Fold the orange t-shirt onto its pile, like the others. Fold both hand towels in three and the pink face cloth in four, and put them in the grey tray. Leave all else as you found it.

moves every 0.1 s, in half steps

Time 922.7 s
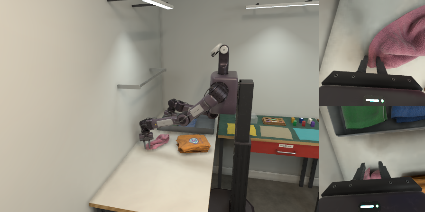C518 R513700736480598505595521475039e610669725 L468725676505600501599495516025e541645632

L510502497
L510504497500500500495
L510504499
L510504499500500500495
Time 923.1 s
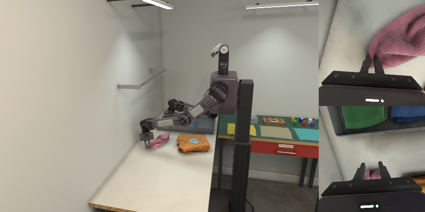C518 R513700736480598505595521475039e610669725 L469725676505600501599495516014e542646632

L510506499
L508506498500500500497
L510504497
L510504497
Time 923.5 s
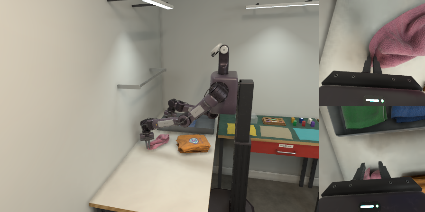C518 R513700736480598505595521475039e610669725 L470725676505600501599495516006e543647632

L510504499
L510504497
L510504497
hold
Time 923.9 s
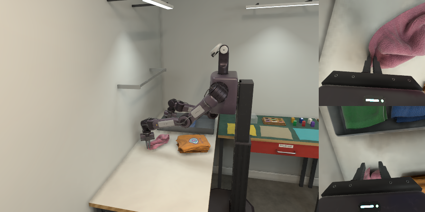C518 R513700736480598505595521475039e610669725 L470725676505600501599495516006e544648631

hold
L506506498
hold
hold
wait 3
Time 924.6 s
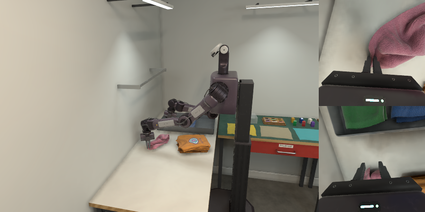C518 R513700736480598505595521475039e610669725 L470725676505600501599495516006e543648631

Le504502507
L508502498499500502500
L508494498498504507500
L513478500499508511490
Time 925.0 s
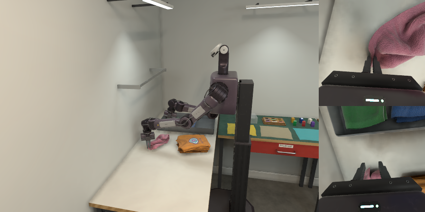C518 R513700736480598505595521475039e609669725 L471724676503600501599497515006e546651631

L517452501498508513500
L518440503496510516500
L516444504499512517500
R502500499 L516450504501512518500
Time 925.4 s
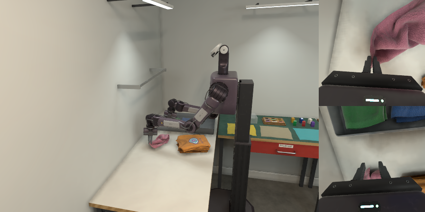C518 R513700736480598505595521475039e610669725 L474713677491600500599509507004e554658627

L513450502502514520500
L516448504500514521500
L518442505500514523500
L518436505502516522500
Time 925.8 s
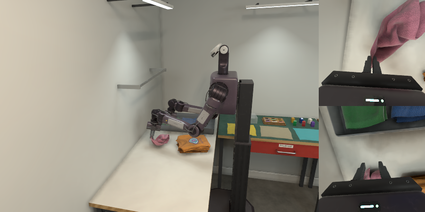C518 R513700736480598505595521475039e610669725 L477701678474597502597526497004e560662620

L518432503502516520500
L518432503502514520500
L518432503502514520500
L517430501502514520500
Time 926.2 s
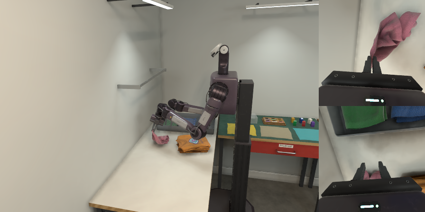C518 R513700736480598505595521475039e610669725 L480688679462592507591539488004e563664614

L516432497502514520500
L514434498504514520500
L513436496506514521500
L513438496508514521500
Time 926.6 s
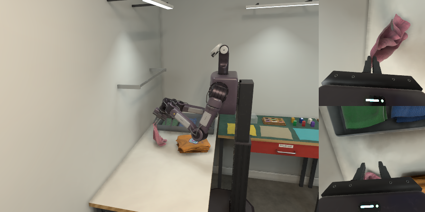C518 R513700736480598505595521475039e609669725 L484672679448584515581554479004e564665609

L513440494508514521500
L513438496508514521500
L513436496508516521500
L513434494508516521500e518504489
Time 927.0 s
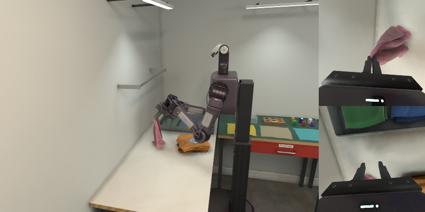C518 R513700736480598505595521475039e609669725 L487658678438574526569567474004e568667606

L513434496511514522500e519504492
L513432496511514522500e520506505
L513430496508514521500e527508519
L513430496508514521500e531508535
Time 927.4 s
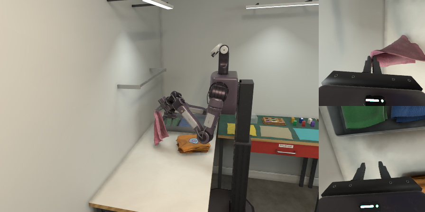C518 R513700736480598505595521475039e609669725 L489643677431561539555579472004e574668608

L513428496510514520500e536504550
L513434494509512518500e536500560
L511448495506510515500
L507468496503506512500
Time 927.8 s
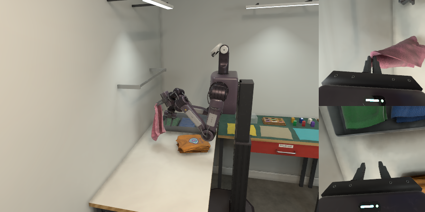C518 R513700736480598505595521475039e609669725 L491630676428550548542586473004e582669621

L503484497
hold
hold
hold
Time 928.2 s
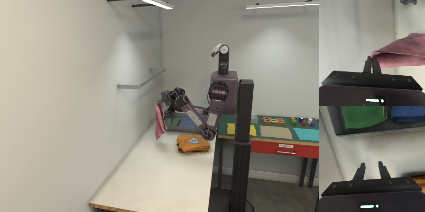C518 R513701736480598505595521475039e609669725 L492627676427547550539588473004e582669621

hold
hold
hold
R502492499 L502492499e503492510
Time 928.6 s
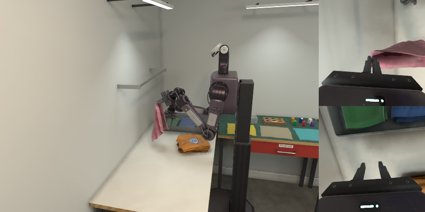C518 R513700736480598505595521475039e609669725 L492627676427547550539588473004e582669621

R502478499e494480502 L502480499e503480510
R502464499e494466502 L504466499e501466504
R502454499e494458502 L504452499501500502500e498458507
R501448498e494456502 L503446497e498456513
